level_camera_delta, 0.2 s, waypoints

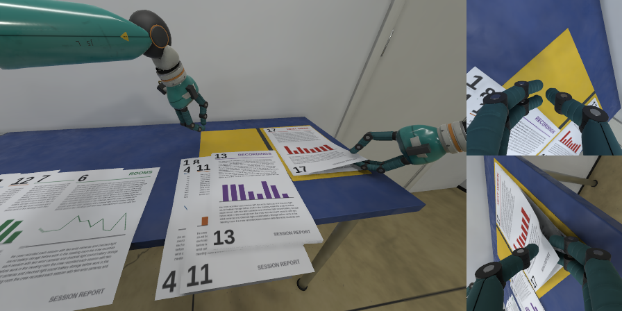R 355 252 361, -47 66 58, 43 75 -51, 14, tips 0 -16 146, 12 15 147, -12 15 146. L -101 195 452, 23 90 36, 48 -43 77, 3, tips 0 10 145, 12 -10 147, -12 -9 146. Base. Head 0 35. Camera 1040, 0 57 82, 100 0 0

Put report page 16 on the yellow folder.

R511498487500500500501t500500500i500500500m500500500 L500500500500500500501t500500500i500499500m500500501 B500500500
